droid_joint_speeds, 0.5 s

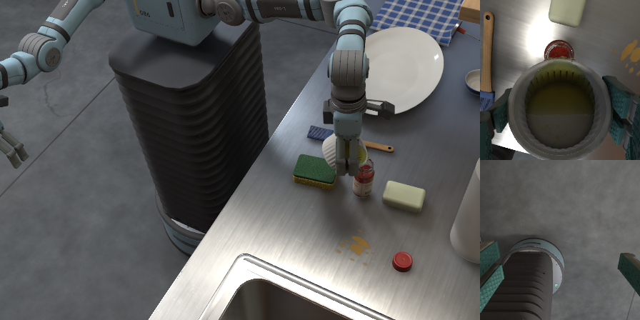R joints 70 0 46 0 -115 0, 553 -211 16, 0 0 -100, 0 -100 0, 120. L joints 2 106 71 -78 97 91, 278 605 135, -2 5 -100, 94 34 0, 87. Torso joints 289. Camera 984 843 1027, -51 -38 -77, -49 87 -10

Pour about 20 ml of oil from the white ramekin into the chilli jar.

[0.00, 0.00, 0.00, 0.00, 0.00, 0.00, 0.00, -0.03, 0.01, -0.05, 0.05, 0.00, -0.04, 0.37, 0.000]
